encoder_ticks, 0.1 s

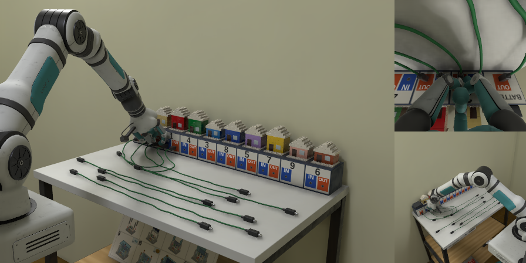R joints -24 44 81 -28 27 9, 776 253 31, 55 0 -83, 67 59 45, 20, tips 0 13 126, -13 9 109, 10 13 146, 15 -19 82, -19 -7 146. Torso joints 541. Base. Camera -357 -831 504, 76 60 -27, 62 -78 2
1781,2544,2964,1727,2359,2152,20,0,13,126,-13,9,109,10,13,146,15,-19,82,-19,-7,146,541,0,0,2048

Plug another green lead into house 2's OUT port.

1780,2541,2970,1731,2359,2150,28,0,28,100,-20,7,94,10,14,146,13,-17,93,-18,-7,146,541,0,0,2048
